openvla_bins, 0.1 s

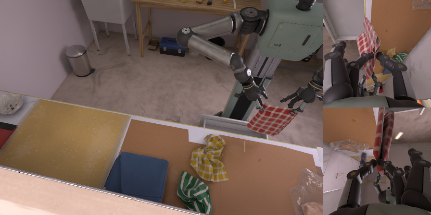R 536 -2 1079, 60 70 39, 34 -66 67, 0, tips 0 -9 146, 23 77 145, 0 8 148, -23 77 146. L 676 18 1045, -31 75 58, -13 57 -81, 0, tips 0 6 144, 23 -77 145, 0 -11 147, -23 -84 143. Base. Camera 1979, 1 -61 -79

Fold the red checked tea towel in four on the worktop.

128 129 130 128 128 128 0 128 128 128 128 128 128 128 128 128 128 128 128 128 130 130 128 128 128 0 128 128 128 128 128 128 128 128 128 128 128 128 128 128 128
